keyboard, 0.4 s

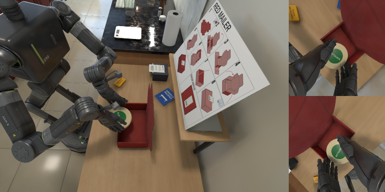R -91 663 358, 20 56 80, 31 74 -59, 30, tips 55 104 74, 27 144 97, 5 155 100, -18 147 95, -40 121 88. L -91 665 349, 24 56 -79, -29 -74 -61, 30, tips 56 -104 74, 27 -145 95, 5 -153 102, -18 -145 97, -40 -122 85. Base. Camera 1647, 6 82 56, 100 -7 0

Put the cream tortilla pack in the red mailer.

R> d61 f4 s5 x16 middle -1 -1 2 ring -1 -2 2 L> d62 f3 s5 x3 ring 0 -2 -2
